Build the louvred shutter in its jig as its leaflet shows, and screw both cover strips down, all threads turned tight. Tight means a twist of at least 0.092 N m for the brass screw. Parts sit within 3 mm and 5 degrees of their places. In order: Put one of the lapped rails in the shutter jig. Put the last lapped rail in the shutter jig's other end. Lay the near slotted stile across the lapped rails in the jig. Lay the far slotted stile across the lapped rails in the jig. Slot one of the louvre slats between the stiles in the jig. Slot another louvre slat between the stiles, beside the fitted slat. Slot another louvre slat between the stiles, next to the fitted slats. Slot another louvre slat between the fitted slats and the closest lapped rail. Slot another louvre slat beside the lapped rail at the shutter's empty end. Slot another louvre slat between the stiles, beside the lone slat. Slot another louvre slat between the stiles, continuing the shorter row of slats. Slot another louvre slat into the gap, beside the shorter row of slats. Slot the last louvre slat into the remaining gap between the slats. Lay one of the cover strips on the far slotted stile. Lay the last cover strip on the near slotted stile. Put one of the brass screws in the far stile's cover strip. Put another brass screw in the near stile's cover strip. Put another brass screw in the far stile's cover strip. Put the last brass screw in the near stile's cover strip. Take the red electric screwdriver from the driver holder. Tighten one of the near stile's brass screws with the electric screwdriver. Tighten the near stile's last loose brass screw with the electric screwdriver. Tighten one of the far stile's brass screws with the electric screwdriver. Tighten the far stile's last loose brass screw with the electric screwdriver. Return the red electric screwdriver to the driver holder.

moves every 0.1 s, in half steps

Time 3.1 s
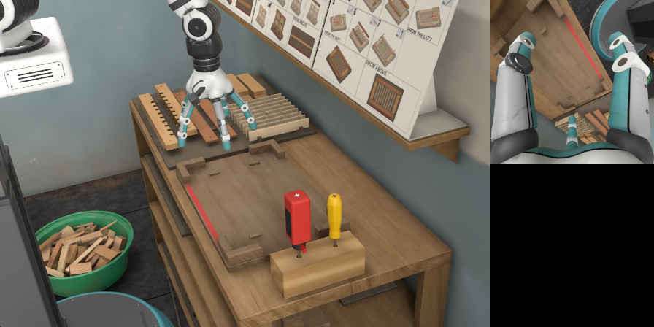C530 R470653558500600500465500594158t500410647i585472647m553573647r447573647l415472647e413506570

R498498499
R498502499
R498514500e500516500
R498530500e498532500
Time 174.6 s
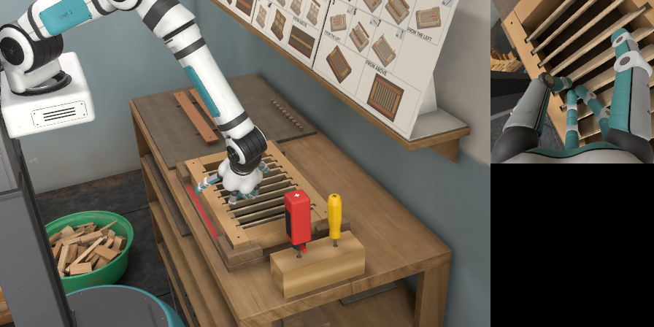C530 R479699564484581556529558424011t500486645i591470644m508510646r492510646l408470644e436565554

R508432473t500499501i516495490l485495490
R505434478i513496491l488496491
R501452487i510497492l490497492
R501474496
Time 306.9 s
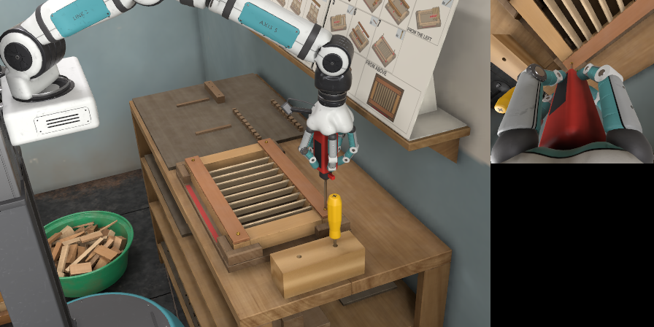C530 R533669540494600504595505532038t500471646i527489646m520519645r495524644l477497644e446565559

R499490502500480498500
R497490503500480498500m477472476l533507475
R497492503500482500500i460513471r514468475
R499496502500482500500
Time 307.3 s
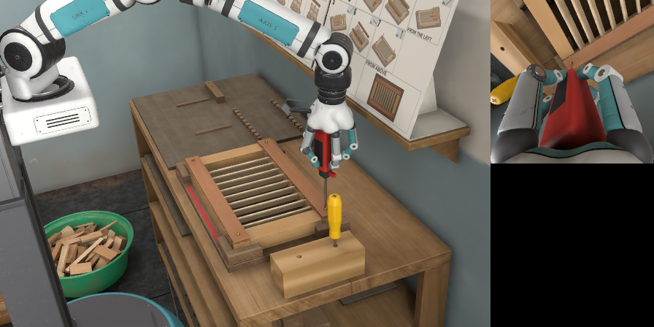C530 R533668540494600503589504545039t500471646i527488646m521519644r495524644l477498644e446564560

R499496502498480500500i460513472r514468476l533508475
R499494502498480500500
R499492502500482500500
R499492502500484500500i460513472m477472477r515469476l532508476
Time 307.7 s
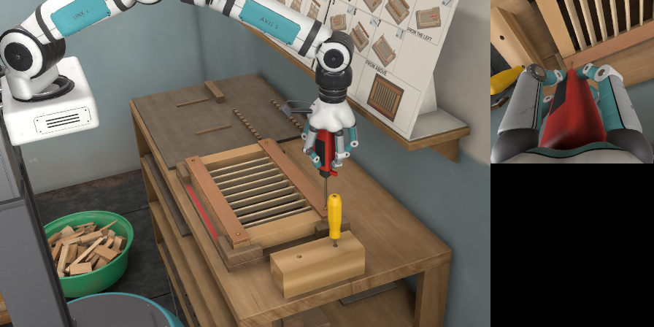C530 R533667540493600502582504557039t500471646i527488646m521519644r496525643l477498644e446564560

R498494500500490500500
hold
R496496501i459512472m477472476l532508476
hold
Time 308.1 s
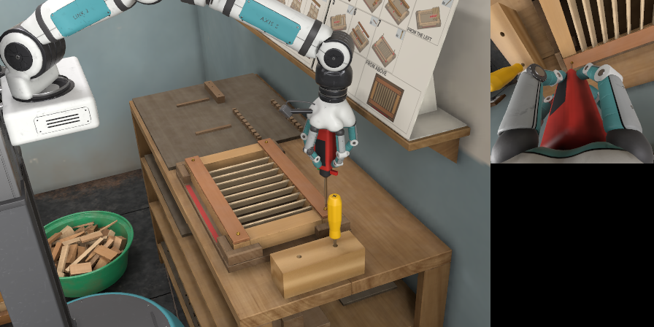C530 R533667540493600502580505559039t500471646i527487647m522518645r497525643l477499643e446564561

R498494500
R498484500
R495474495
R483462469500504500500
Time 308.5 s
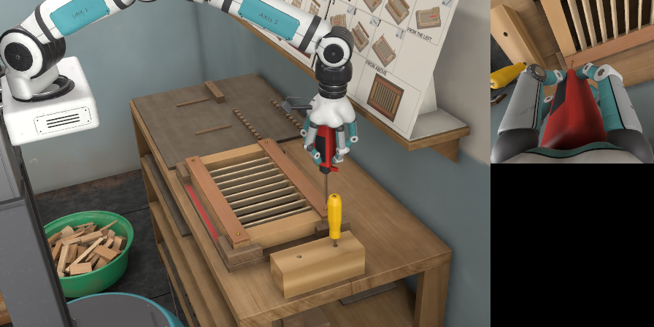C530 R533664539493600502581505559039t500471646i527487647m522518645r497525643l477499643e445563561

R469460437500512500500
R455468406502518500500i459512471m477472476l531509476
R447482385502522500500
R444490375500524500500
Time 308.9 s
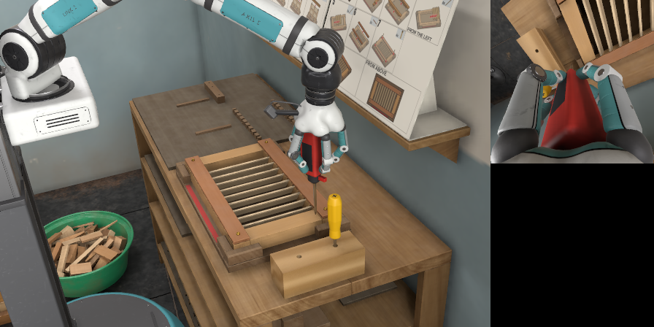C530 R523659518494600504588504547039t500471646i527486647m523518644r498525643l478500643e440558552

R445494379500524500500
R450504392500522500500
R458514409500518500500
R473518447498510500500
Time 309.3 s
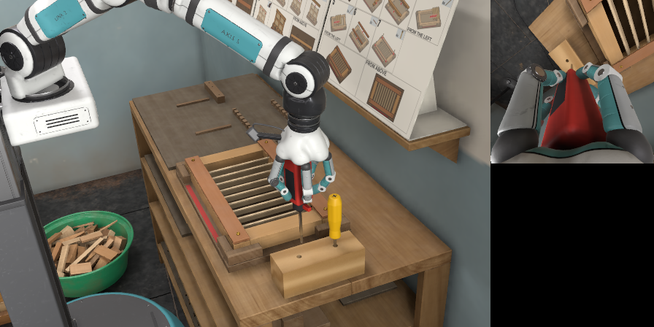C530 R514661496495600505594503534039t500471646i527486647m523517644r498525643l478500643e436559541

R487518480498504500500
R496510501
hold
R498494500r513469477l531507477
hold
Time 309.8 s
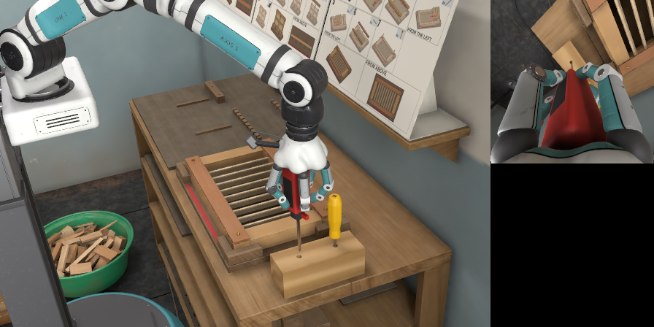C530 R514664495494600504594504533039t500471646i527486647m523517644r498525643l478500643e436561540

R498496500
R499500502
R499506502
R496518501500498500500
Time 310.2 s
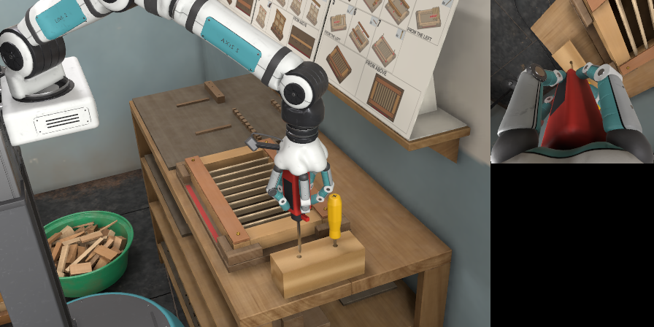C530 R514665496494600504594504533039t500471646i527486647m523517644r498525643l478500643e436561540

R496530501
R496546501
R499560502
R499558502
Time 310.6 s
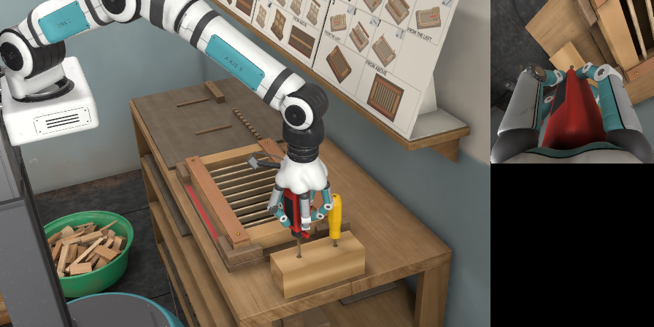C530 R514677496494600504594504534039t500471646i527486647m523517644r498525643l478500643e438567538

R498546500
R498526500
R498512500
hold
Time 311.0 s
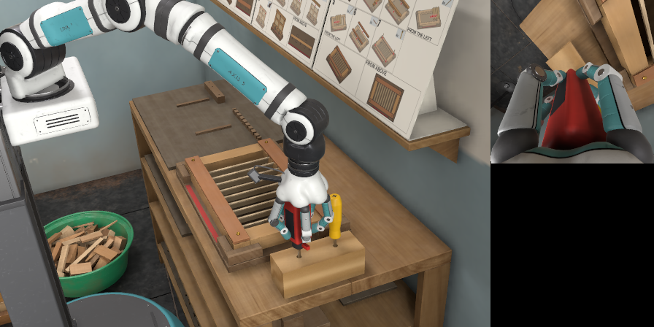C530 R514683495494600504594504534039t500471646i527486647m523517644r498525643l478500643e440571537

hold
hold
R499498502500500500500t500516493i476507488m487484490r508483490l517504490
Rt500501500i499500500m500499500r500499500l501500500
Rt500499500i500500501m500501500r499500500l499500500
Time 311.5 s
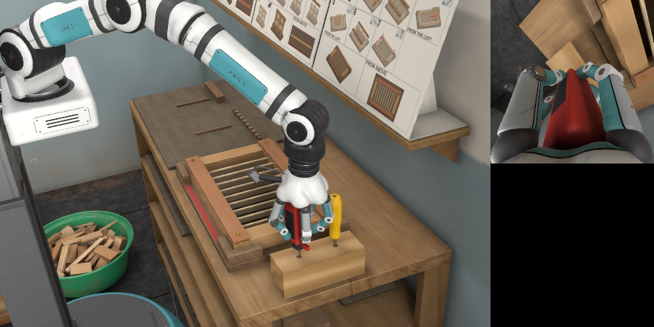C530 R514683496494600504594504534042t500470646i529486647m525518645r498526643l477500643e440571537

Ri499500500r499500500
Rt500500499i499500499m499500499r499500499l499500499
Rt500500499i499500499
Rt500496499i503499499m502503500r496503500l495498500
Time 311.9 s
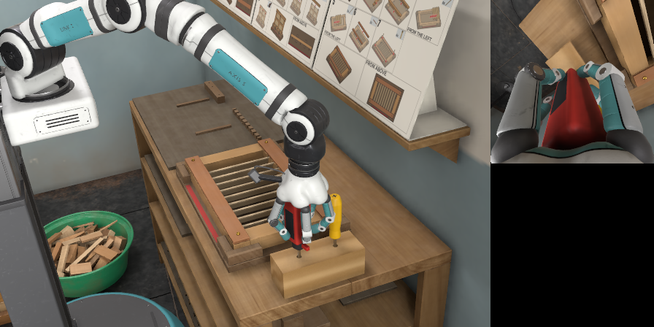C530 R514683496494600504594504534045t500468646i530485647m524520645r497527643l475499643e440571538

Rt500490500i509500499m503510501r486509502l488493502
Rt500489500i510501498m501513501r483507503l488491503
Rt500495501i506502500m499510501r486504503l491491503
Rt500500501m498505501r491500502l495494502
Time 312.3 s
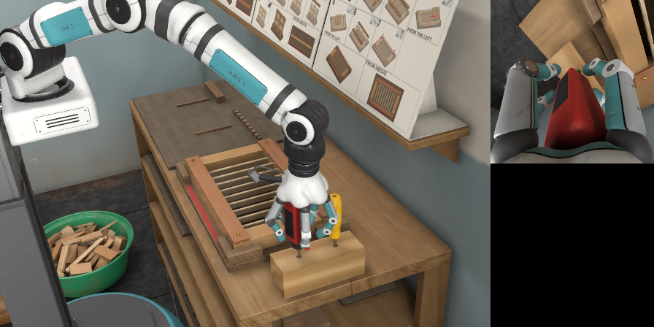C530 R514683496494600504594504534064t500458646i539487646m525531646r481534646l464490646e440571537

hold
Ri499501500r497499500
Rm499500500l499499500
R496494501
R494492501497500497500
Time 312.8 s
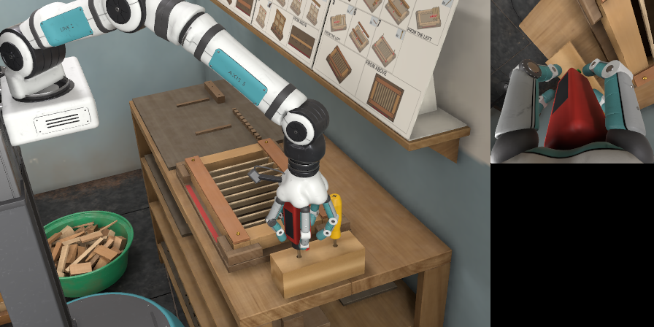C530 R514683496494600504594504534064t500460647i538487647m524532647r477532646l462488646e440571538

R493478504494500493500
R489456507493500489500
R491430506494500491500
R493410504
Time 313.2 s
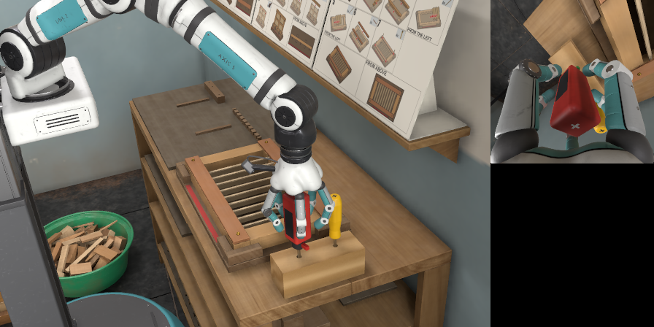C530 R513675496500600500594500534064t500460647i538488647m524532647r477532646l462488646e436561540

R491402504
R483400506
R464414514
R444434525
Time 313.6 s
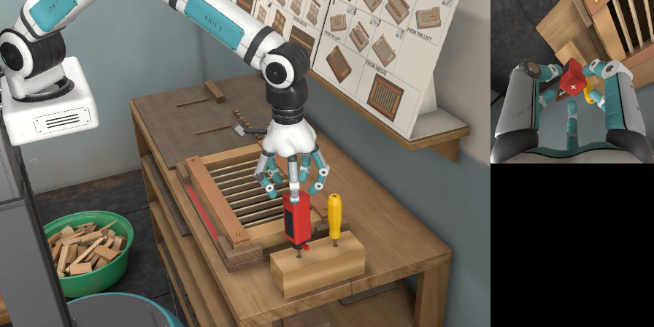C530 R509655498500600500594500534064t500460647i538488647m524532647r477532646l462488646e429548544

R441456528
R456474521
R474488512
R489494505
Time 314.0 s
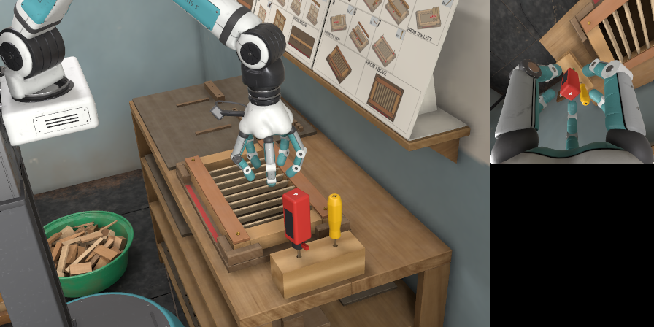C530 R500649502500600500594500534064t500460647i538488647m524532647r477532646l462488646e421539548

hold
R498498500
hold
hold
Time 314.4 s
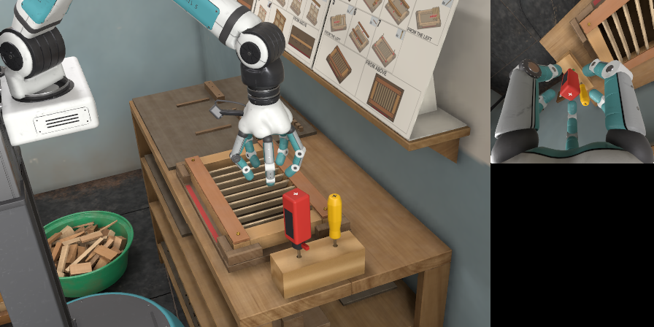C530 R500649502500600500594500534064t500460647i538488647m524532647r477532646l462488646e421539548

hold
hold
hold
hold
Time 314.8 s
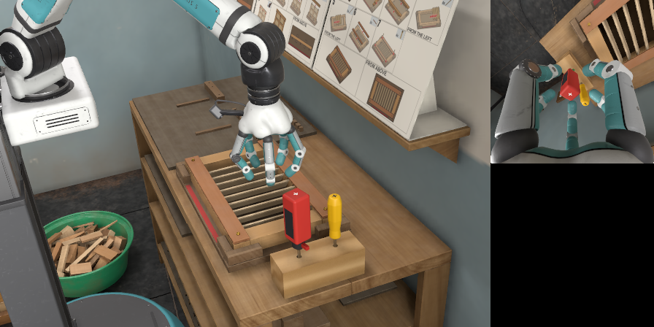C530 R500649502500600500594500534064t500460647i538488647m524532647r477532646l462488646e421539548

hold
hold
hold
hold
